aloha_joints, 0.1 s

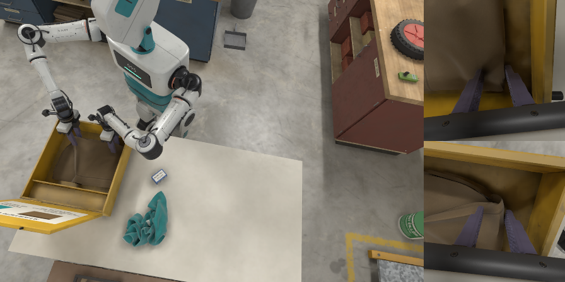R joints 97 37 -123 105 -101 52 -46, 478 -155 47, 19 10 -98, -86 -46 -21, 42. L joints 85 11 -108 107 70 -81 38, 384 22 47, 18 10 -98, -86 -46 -21, 42. Torso joints 398. Base. Camera 586 634 1330, -39 -17 -90, -60 79 11
[1.481, 0.199, -1.882, 1.862, 1.215, -1.407, 0.666, 0.33, 1.700, 0.640, -2.145, 1.828, -1.763, 0.906, -0.802, 0.33, 0.398, 0.000, 0.000, 0.000]

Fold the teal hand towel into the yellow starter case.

[1.480, 0.217, -1.845, 1.872, 1.274, -1.402, 0.638, 0.33, 1.720, 0.631, -2.135, 1.817, -1.667, 0.970, -0.857, 0.33, 0.398, 0.000, 0.000, 0.000]
